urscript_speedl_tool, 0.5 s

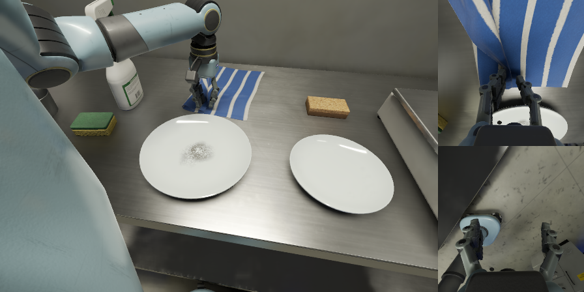R 573 401 -170, 0 100 0, 58 0 -81, 104. L -40 369 520, -1 100 -1, 95 1 -30, 22. Camera 1289, 0 73 68, 100 0 0

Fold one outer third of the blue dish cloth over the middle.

speedl(in_tool([0.000, 0.000, 0.000, 0.00, 0.00, 0.00]), a=5) # right
rq_move(0) # right
speedl(in_tool([0.102, -0.049, -0.082, 0.05, 0.25, 0.14]), a=5) # left
rq_move(160) # left
